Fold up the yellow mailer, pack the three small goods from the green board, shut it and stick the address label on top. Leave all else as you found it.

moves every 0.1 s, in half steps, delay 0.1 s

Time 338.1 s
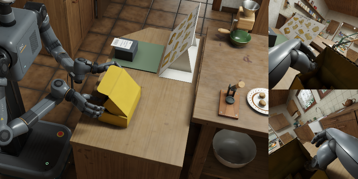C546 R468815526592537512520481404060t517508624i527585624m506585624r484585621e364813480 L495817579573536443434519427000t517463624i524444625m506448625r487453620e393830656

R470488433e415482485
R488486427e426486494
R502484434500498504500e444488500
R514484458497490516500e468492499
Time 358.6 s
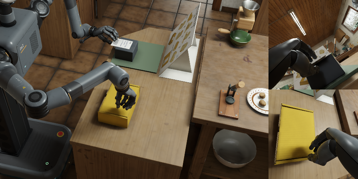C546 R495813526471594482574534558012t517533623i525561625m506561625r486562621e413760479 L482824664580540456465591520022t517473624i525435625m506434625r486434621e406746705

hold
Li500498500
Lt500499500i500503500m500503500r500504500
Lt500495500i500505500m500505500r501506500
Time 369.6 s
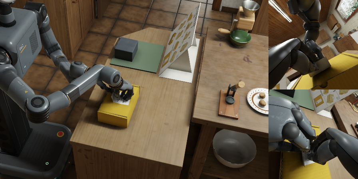C546 R494823548487599495578513561010t517534624i525559624m506561625r486562621e413768479 L485816554568563463439577518004t516468624i524447625m506448624r487449620e394831649

Ri501508502 L499500502t501502499i501493500m500492500r499493500
L494502504t501507499i501488500m500487500r499488500
L487502510t501506499m500489501r499488501
Ri501508502 L481502514t500504499
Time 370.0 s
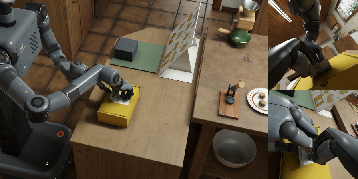C546 R494823547487599495578513561011t517533624i525560624m506561624r486562621e413768479 L484816554568563463439577519021t517475624i525437624m506438624r486439620e393831650

L478498517i500498500
Ri501508502 L476486516t500498499
L474474515t500497499
L471454516t500495499
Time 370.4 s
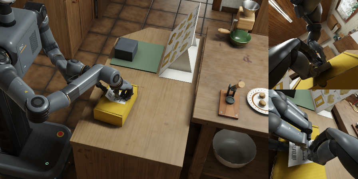C546 R494823548487599495578513561011t517533624i525561624m506560624r486562621e413768479 L480815557568563463439577518030t517481624i525434624m506434625r486434621e389831652

Rm500501501 L470434520t501493499e504498511
R499516493497500501500i501510503 L475422528t501490499e512496512
Ri501512504 L488422538t501488498e518494514
Ri501511503 L514448554t500490498e517490527
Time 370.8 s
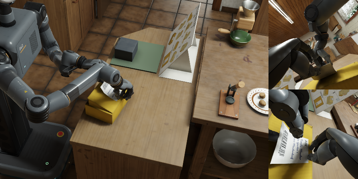C546 R494821548488599496578512561012t517533624i525560624m506561625r486562621e413768479 L475801562568563462439577518026t518477623i525434624m506434625r486434621e389831655

R497520497 L541476566t500495499e514486543
R489520495 L554490573t500498500e510480552
R476518494 L555494574t500500501e509478554
R461518499 L554494573t499502501e508476553
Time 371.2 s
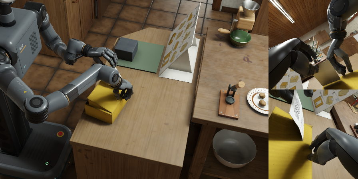C546 R493821547489599496578511561013t517533624i525564626m506561625r486562621e412767478 L483796577568563463438577519020t517470622i525434624m506434625r486434621e392828664

R450518500i500505501 L550492567t499502501e508476547
R446520505i500501500 L532496542t499503501e503484528
R447520506i500498500 Le501496509
R453520508i500496500 Lt500502500
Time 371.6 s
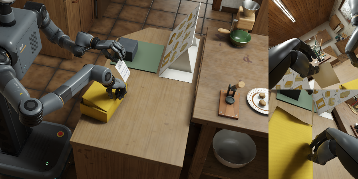C546 R486821548489599496578511561016t517533624i525569627m506561625r486562621e407767474 L491795588568563462438577519022t516472623i525434624m506434625r486434621e394823673

R460520511i500495499 L501500498t500502500
R475520518i500495499
R491518522i500496499 Lt501501500
R509516519i500499500 Lt501501500
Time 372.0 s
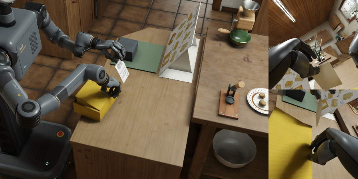C546 R478821552489599496578512561012t517533624i525560625m506561625r486562621e405768473 L491795588568563463438577518025t516475624i525434624m506434625r486434621e394823673

R523514512
R541510500i501506502
R558508488i501508502
R568506479
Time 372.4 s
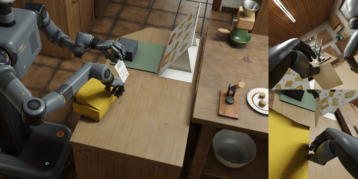C546 R485823553487599495578514561011t517532624i525559624m506561625r486562621e410769476 L491795588568563463438577518025t517476624i525434624m506434625r486434621e394823673

R567500476i500501500
R551498476i500499500
R536498476i500498500
R520500485 Lt500499500
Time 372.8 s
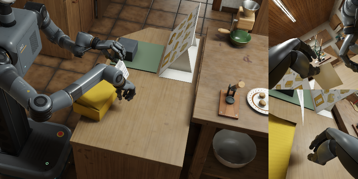C546 R498823548487599495578514561013t517533624i525562625m506561625r486562621e415769482 L491795588568563463438577518025t517476624i525434624m506434625r486434621e394823673

R507500494
hold
Lt499500500
hold
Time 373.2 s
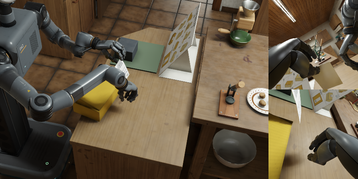C546 R499823547487599495578514561012t517533624i525561625m506561625r486562621e415769482 L491795588568563463438577518025t517475624i525434624m506434625r486434621e394823673

hold
hold
hold
R500484500t500499500e503484499
R498462499t500494500i501506500m500506500r499506500
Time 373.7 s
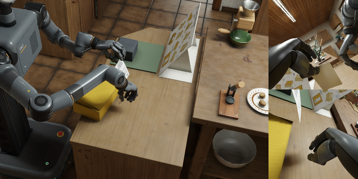C546 R499823547487599495578514561012t517533624i525561625m506561625r486562621e415769482 L491795588568563463438577518025t516475624i525434624m506434625r486434621e394823673

R495430496t500491500i501509500m500509500r499509500
R486414487
R465424465
R443448441 Lt501501500
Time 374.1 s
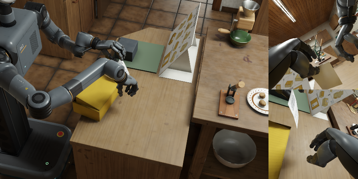C546 R499813546487599495578513561025t517526624i525568625m506568625r486568621e414762480 L491795588568563463438577518025t516475624i525434624m506434625r486434621e394823673

R431468427
R428478424
R426480425501500503500e415470450
R425480426e408464456 Le498500499
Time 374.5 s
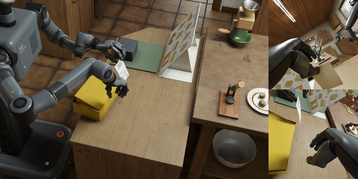C546 R484801531488599494578513561030t517524624i526570625m506570625r485570621e400758468 L491795588568563463438577518025t517476624i525434624m506434625r486434621e394823673

R428480425 Lt500499500
R432480430
R456490455
L500500500t499500500
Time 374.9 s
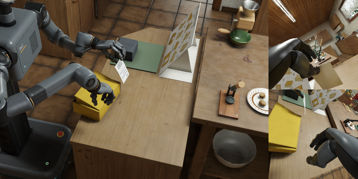C546 R469797516488599494578513561030t517524624i526570625m506570625r485571621e379750460 L491795588568563463438577518025t517475624i525434624m506434625r486434621e394823673

hold
hold
hold
hold
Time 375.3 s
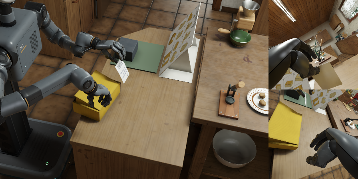C546 R467797514487599494578514561030t517524624i526570625m506570625r485570621e377749459 L491795588568564463438577518025t517475624i525434624m506434625r486434621e394823673

hold
R500500500 Lt500500501
Rt500501500i500499500m500499500r500499500
R493502517501504498500t500495500i500505500m500504500r500504500 L505496504
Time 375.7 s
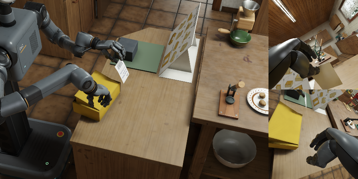C546 R467797514487599494578514561030t517524624i526570625m506570625r485570621e377749459 L491795588568563463438577518025t516475624i525434624m506434625r486434621e394823673

R484504541502510496500t500489500i501510500m500510500r499510500 L510490511
R480506557500514496500t500484500i501515500m500515500r499514500 L516486518
R478506560500514496500t500483500i502517500m500517500r499516500 L518486519
R478506562502514494500t500482500i502517500m500517500r498517500 L519486517t500500499
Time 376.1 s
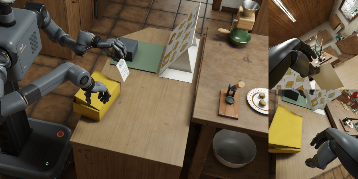C546 R464797521488599495582512556049t517514624i527580625m506580625r484580621e377749459 L493793590568564463438577518025t516475624i525434624m506434625r486434621e395822675

R478508560502514494500t500486499i501513499m500514499r499514500 L517486516
R478508560502512494500 L517486516t500501499
R478506560500512496500i500503500 L517486516
R482506553500512496500m500501500 L515488515
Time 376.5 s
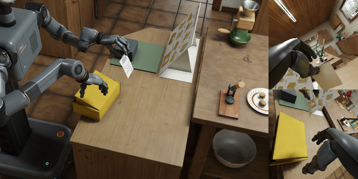C546 R460799535492600498588508548085t517496623i528598625m506598625r483598621e380751460 L497790594568564463438576518025t516475624i525434624m506434625r486434621e398819678

R486504542t500499500e524532504 L510490511t501500500
R489504536501504498500e535600515 L508494508
R489504530501506498500e538668534 L508494508
R492504525501508498500e534692563 L508496506
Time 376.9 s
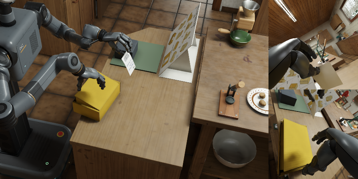C546 R456800545494600498590506542088t517494623i528599625m506599624r483599621e386763462 L500788596568563463438577518026t517476623i525434624m506434625r486434621e400817679

R490504528501508498500e531688596 L505496504
R487504536501510498500e526662616
R483506540499510497500e519622617
R481512549499510497500e513588608 Lt500499501
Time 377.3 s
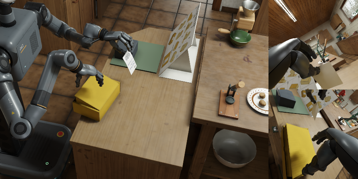C546 R454801551496600500593504536088t517494623i528599625m506599624r483599621e393801480 L501787597568564463438576518026t517476623i525434624m506434625r486434621e401817680

R480520552500512496500e504560582
R485536539500512496500e485536539
R493552521498512495500 Lt499499500
R497558507501508492500 L499500497
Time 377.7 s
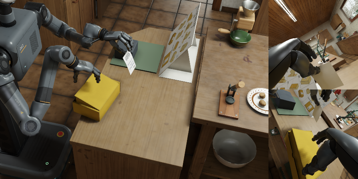C546 R451804560499600501596501528088t517494623i528599625m506599624r483599621e392816497 L501787597568564463438576518025t517475624i525434624m506434625r486434621e401817680

R497554501503502488500e437520484
R496550500504500485500e427526493
R495546502505500483500e424522494 Lt500501499
R493542501503500482500e429514489
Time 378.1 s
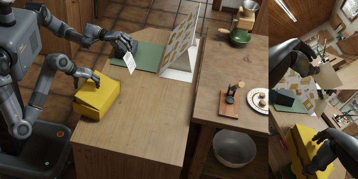C546 R450817562507600502597492523088t517494623i528599625m506599624r483599621e380820495 L501787597568564463438577518024t516475624i525434624m506434625r486434621e401817680

R493538501503500482500
R496536500504500485500
R498532499503498488500
R506522496501498494500
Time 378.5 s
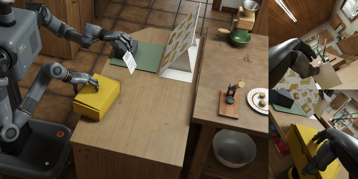C546 R449824562519598505595480523088t517494623i528599625m506599624r483599621e366822492 L501787597568563463438577518025t516476623i525434624m506434625r486434621e401817680

R517510490501496498500
R530504485502494501500 Lt501500501
R542504479499492502500
R550504476499490502500
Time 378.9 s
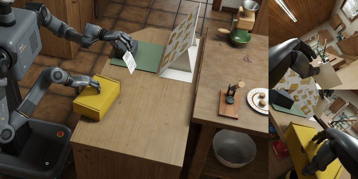C546 R452827561524597507593475526089t517494623i528599625m506600624r483599621e363821489 L501787597568563463438577518025t516476623i525434624m506434625r486434621e401817680

R553502473499490502500t500501501m500499501 Lt500499500
R554502471499490502500
R556504472499490502500
R553504473499490502500
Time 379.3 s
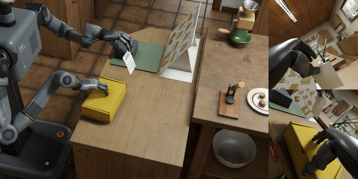C546 R463827556524597508591475533089t517493624i528599625m506599625r483599621e369817485 L501787597568563463438577518025t517475624i525434624m506434625r486434621e401817680

R550504474501490503500t500502500
R545502476501492503500t500504501i500499500m500499500r500496500
R539502480499494502500t500508502i500497501m500498500r500495500
R532502486499496502500t500511502i500495501m500496500
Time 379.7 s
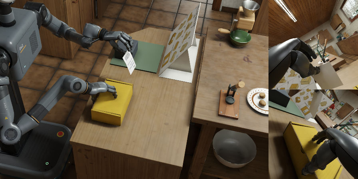C546 R473827550522597510588475540089t517494624i528598625m506600625r483598621e375813482 L501787597568563463438577518025t517475624i525434624m506434625r486434621e401817680

R525504487500496500500
R514508493
R505512498
R503514499t499505500
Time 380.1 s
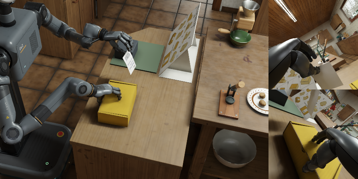C546 R478827548523597511587474543082t518499625i528596626m506600624r483594621e378811481 L501787597568563463438577518025t517475624i525434624m506434625r486434621e401817680

Rt499503500i500498500 Lt499500499
R503512499t499502500i500499500m500497501
Rt499500500m500498501
Rt499499500i500501500 Lt500501500
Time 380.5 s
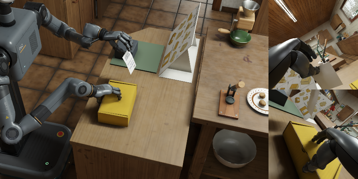C546 R478827548524596511587473542082t518499625i528596625m506600624r483594621e377811481 L500787597568563463438577518025t516475623i525434624m506434625r486434621e401817680

Rt499499500m500499501
Rr500499500
Rt500499500 L504502500
hold
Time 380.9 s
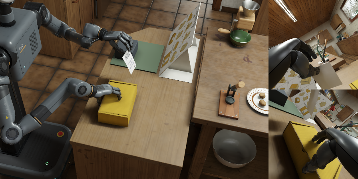C546 R478827548524596511586473542084t517497624i528597625m506600624r483594621e377811481 L500787597568563463438577518025t516476623i525434624m506434625r486434621e401817680

Rt500501500i500499500m500498501 Lt501500500
Rt500503500r499506500
Ri500499500r500502500 Lt501499500
Rr500498500
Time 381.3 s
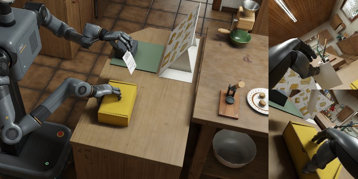C546 R478827548525596512586473543084t517497624i528597625m506600624r483594621e377811481 L501787597568563463438577518025t517476623i525434624m506434625r486434621e401817680

Rt499501500
R500504500t499504500i500498500m500497500
R494492499t500508501i500495501m500496501 Lt500500501
R491472496497496507500t500508501
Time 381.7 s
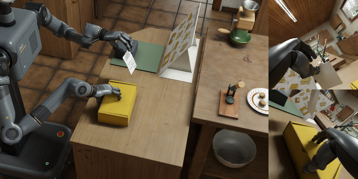C546 R478827548524596511587474542082t517499624i528596625m506600624r483593621e377811481 L501787597568563463438577518025t517475623i525434624m506434625r486434621e401817680

R490452487495490507500t500508500i500495500m500495500r500498500 Lt499500500
R496454479494484508500t500505500i500497500
R501470477493478510500t499504500i500498500m500497500r500498500
R505482474491476511500t500504500i500496500m500496500r500496500 L498502488500498500500
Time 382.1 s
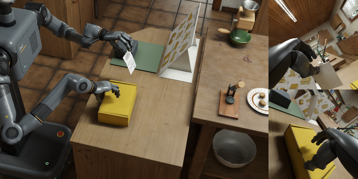C546 R476819545518598510584480551067t517508625i527590626m506594625r483591621e380805477 L501787597568563463438577518025t517475624i525434624m506434625r486434621e401817680

R507486473491474511500t500495499i500503499m500498500r500498500 L495502465500496500500
R506492476492480509500t500500499i500498499m500494500r501494500 L493500460
Rt500505499i499493499m500489500r501489500 L496500479500498500500
R501498498499498502500t500509500i499490500m500488500r501488500
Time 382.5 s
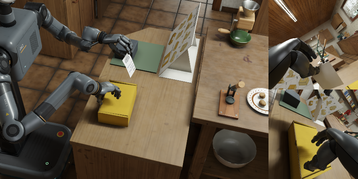C546 R477817540510599506576489564066t517507624i527590625m506590625r484588621e385797473 L500788592569563464438577517025t516475624i525434624m506434625r486434621e403819675

Rt500510500i499488500m500488500r501488500
Rt500509500i499488500m500489500r500495500 L499500502
Rt500508500i500495500m500495500r500495500
Rt500502500i500495500m500496500r500497500 Lt501501500
